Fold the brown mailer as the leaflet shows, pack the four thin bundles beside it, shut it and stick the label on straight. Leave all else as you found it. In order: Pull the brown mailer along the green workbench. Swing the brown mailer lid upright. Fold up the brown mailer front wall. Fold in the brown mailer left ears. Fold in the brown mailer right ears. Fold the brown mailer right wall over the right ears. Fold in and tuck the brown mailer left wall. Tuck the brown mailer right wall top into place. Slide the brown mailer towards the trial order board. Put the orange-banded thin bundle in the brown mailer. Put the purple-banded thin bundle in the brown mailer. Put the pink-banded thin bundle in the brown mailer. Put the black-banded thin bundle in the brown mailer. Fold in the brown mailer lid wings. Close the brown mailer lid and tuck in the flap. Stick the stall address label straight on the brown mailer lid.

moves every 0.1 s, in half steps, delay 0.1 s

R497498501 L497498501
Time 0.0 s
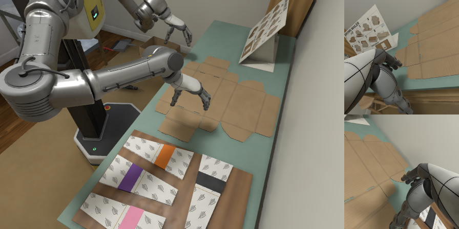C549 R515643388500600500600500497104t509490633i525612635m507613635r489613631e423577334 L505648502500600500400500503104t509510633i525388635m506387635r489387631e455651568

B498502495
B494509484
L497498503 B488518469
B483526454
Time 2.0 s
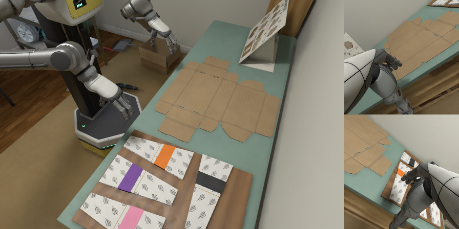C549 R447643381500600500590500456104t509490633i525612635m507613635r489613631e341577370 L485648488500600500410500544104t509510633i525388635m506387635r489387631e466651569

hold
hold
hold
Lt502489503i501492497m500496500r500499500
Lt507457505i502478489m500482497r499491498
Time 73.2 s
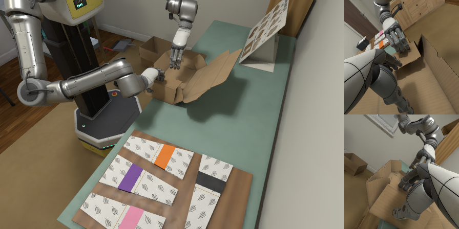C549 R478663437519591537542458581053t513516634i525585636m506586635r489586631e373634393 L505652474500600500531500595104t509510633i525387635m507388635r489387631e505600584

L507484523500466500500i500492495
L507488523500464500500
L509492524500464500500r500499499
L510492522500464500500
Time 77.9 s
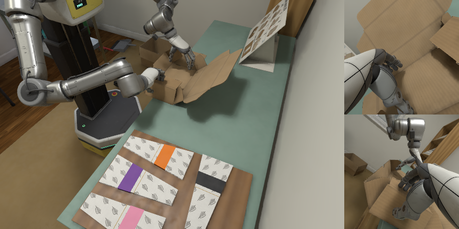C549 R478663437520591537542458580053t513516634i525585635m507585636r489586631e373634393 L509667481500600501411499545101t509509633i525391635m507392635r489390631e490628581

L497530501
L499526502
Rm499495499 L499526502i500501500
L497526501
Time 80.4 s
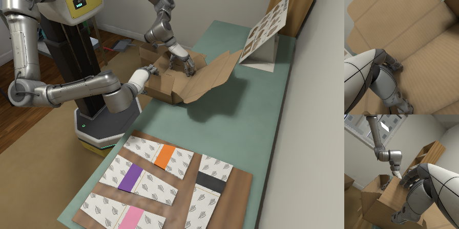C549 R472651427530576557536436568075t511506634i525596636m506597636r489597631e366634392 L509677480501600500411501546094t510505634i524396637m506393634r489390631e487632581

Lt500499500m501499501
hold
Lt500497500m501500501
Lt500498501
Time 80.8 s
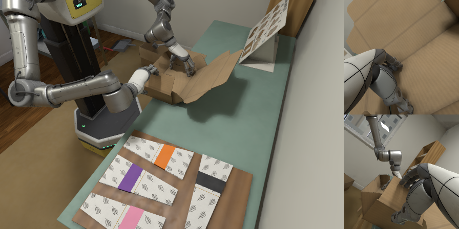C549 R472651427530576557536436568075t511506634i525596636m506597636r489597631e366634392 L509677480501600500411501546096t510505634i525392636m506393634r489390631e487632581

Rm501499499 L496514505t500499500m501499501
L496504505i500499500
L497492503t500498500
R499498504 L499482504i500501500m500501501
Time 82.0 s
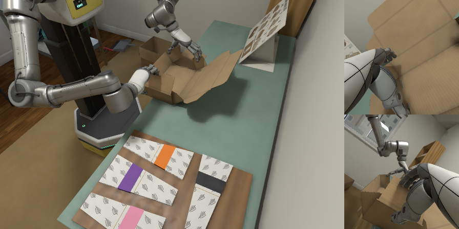C549 R472651427530576557536436568074t511506634i525596636m507596635r489597631e366634392 L511658485497600498409499541104t507528625i525359614m507360614r489357609e492624584

L530492537487488515500t500503496
L531508529489490513500
L524512518493492510500
L510506507
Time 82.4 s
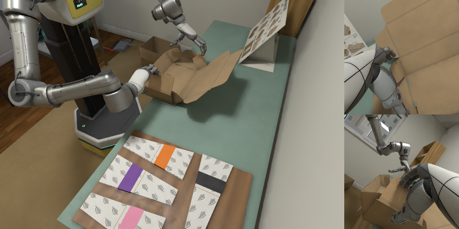C549 R472651427530577557536436568074t511506634i525596636m507596635r489597631e366634392 L517655491488599488406492534104t506539615i525358612m507358612r489357608e491623593

L501500503
hold
hold
L499512502
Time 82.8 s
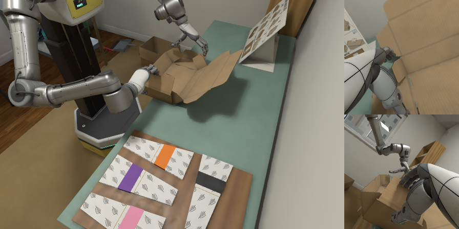C549 R472651427530576557536436568074t511506634i525596636m507596635r489597631e366634392 L519656492486598487406491532104t506539615i525358612m507358612r489357608e490623594

L499526502
L497528503
L492522504
L487512508
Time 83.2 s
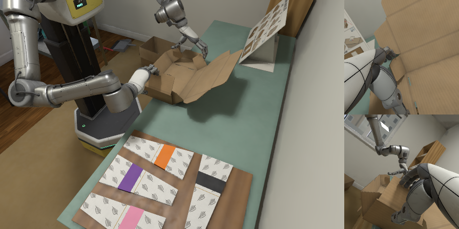C549 R472651427530577557536436568074t511506634i525596636m507596635r489597631e366634392 L519661492486598487406491532104t506539615i525358612m507358612r489357608e489625595

L479504512
L476502516499500502500
L474502515
L476504516501500503500i499502502e496498511
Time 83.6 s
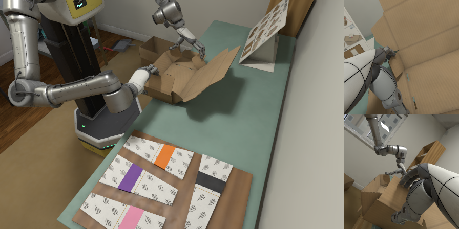C549 R472651427530576557536436568074t511506634i525596636m507596635r489597631e366634392 L515662494486598486406491532104t506539615i525356610m506357612r489357608e487627597

L474506515i499503503
L476510516i498505504m501501501
L476512516i498507505
L474516515i497508506
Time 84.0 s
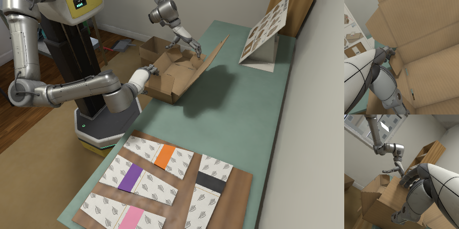C549 R472651427530576557536436568074t511506634i525596636m507596635r489597631e366634392 L510663497487598486406492532104t506539615i527353608m506356611r489357608e485628600

L474520515501500503500i497509507
L476522516501500503500i496511508m501502502
L479524514501500503500i496512508m502503501
L487520508i495513509
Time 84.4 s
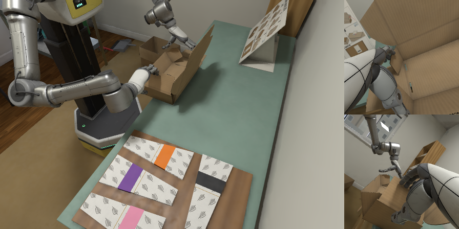C549 R472651427530576557536436568074t511506634i525596636m507596635r489597631e366634392 L506664500490598485405495532104t506539615i527353608m505356612r489357608e481630604

Li495512509
Li496511508
Li496511508
Lm503500500
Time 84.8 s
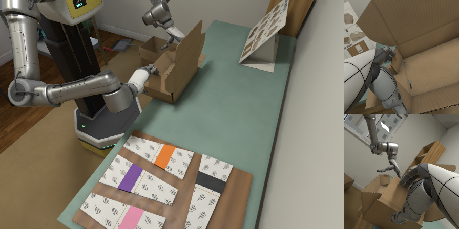C549 R472651427530577557536436568074t511506634i525596636m507596635r489597631e366634392 L504665501492598484405498532104t506539615i526356610m505358613r489357608e479631605

L498520499501498503500i496511508
L497528497500494494500m503499500
L495530494500492494500
L496526492501488498500
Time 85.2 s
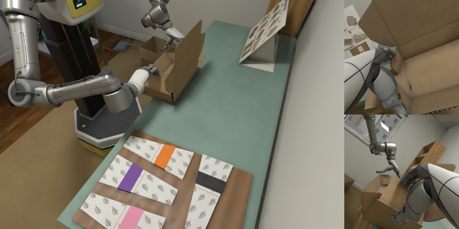C549 R472651427530576557536436568074t511506634i525596636m507596635r489597631e366634392 L504667500499598482405504530104t506539615i525358612m506358613r489357608e477634605

L495520488501484503500
L496518486503480505500m503500500e499522458
L497516484504476508500m502500500e501522452
L497514482503476509500
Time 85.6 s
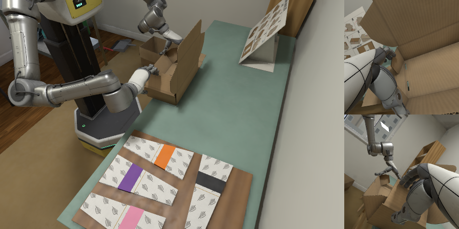C549 R472651427530577557536436568074t511506634i525596636m507596635r489597631e366634392 L504668498506598480402510519104t506539615i525358612m508357612r489357608e474639600

L498514480503476509500m500501500
L500514481501476511500
L500512481501476511500
Rm499501501 L500512481503476511500m500502501
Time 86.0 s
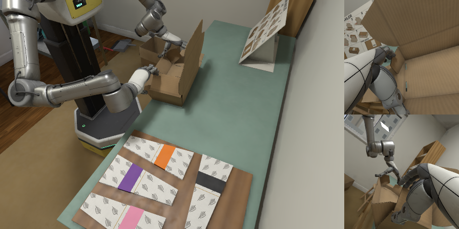C549 R472651427530576557536436568074t511506634i525596636m507596635r489597631e366634392 L504668494508598481400508502104t506539614i524358612m508356611r489357608e473644589

L502512482503476511500
L504512482500474513500i498510507
L504512482500474513500m500502502e495510450
L504512482500476513500
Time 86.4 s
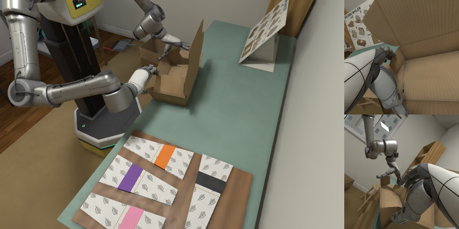C549 R472651427530576557536436568074t511506634i525596636m506597636r489597631e366634392 L504667490508598482401505484104t506539615i524357612m507356611r489357608e471647578

L504512482500476513500m500503502
L504512487498478512500i499511507
L502512492499486510500m500504502
hold
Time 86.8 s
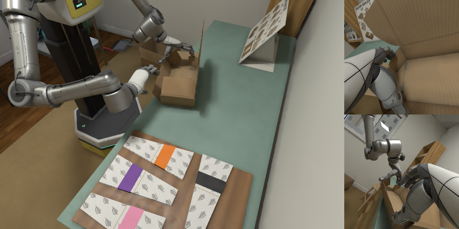C549 R472651427530576557536436568075t511506634i525596636m506597636r489597631e366634392 L505667486509598484406503467104t506539615i525357612m507356611r489357608e470648568

hold
Li497510506m500503502
hold
Li496510506
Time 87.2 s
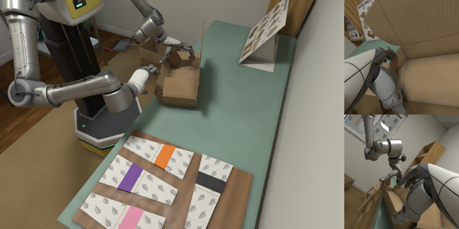C549 R472651427530577557536436568075t511506634i525596636m506597636r489597631e366634392 L505667486509598484406503465104t506539615i526358612m507358612r489357608e470648567

hold
R501498498 Lt500500499
R498498474
R497496449500498500500 Li496510506
R498496439
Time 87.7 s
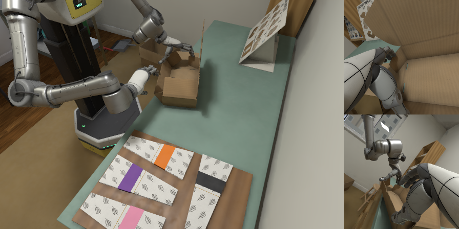C549 R472651424530576557536436568075t511506634i525596636m506597636r489597631e366634391 L505667486509598485406503466104t506539614i526358612m507358612r489357608e470648567

R504496440 Li495510506
R514496448 Lm500502501
R528496458498498499500
R543498470 Li495509506
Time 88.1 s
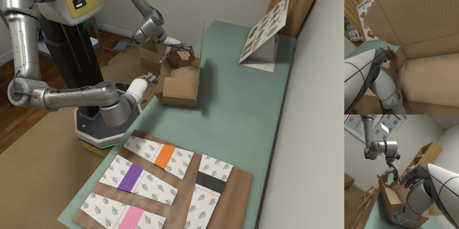C549 R473650411530576558535435568075t511506634i525596636m506597636r489597631e370630389 L505667485509598485406503466104t506539614i525358612m506358612r489357608e470648567

R555500480
R562498490
R563496499 L499514502497498510500m500501502
R563498507
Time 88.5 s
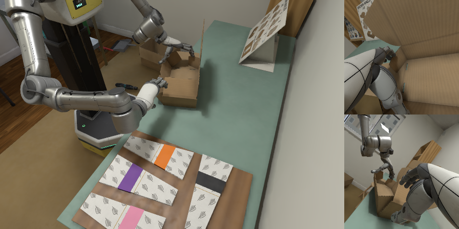C549 R484650405529576558534435568075t511506634i525596636m506597636r489597631e384627389 L505667485509598485406503466104t506539614i525358612m506358612r489357608e470648567

R560498515
R540500527 Li495510507
R516504536e505506506
R504504539 Lm501503502
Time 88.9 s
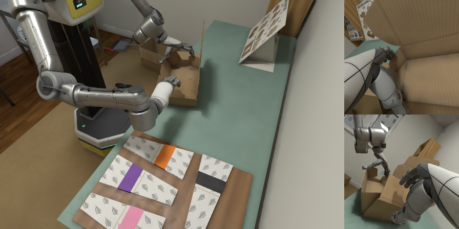C549 R496650408529576558534435568075t511506634i525596636m506597636r489597631e396625392 L505667486509598484406503465104t506540614i525357611m506356612r489357608e470648567

R502506539
R505510537 Lm502504502
R506514535
R504520535
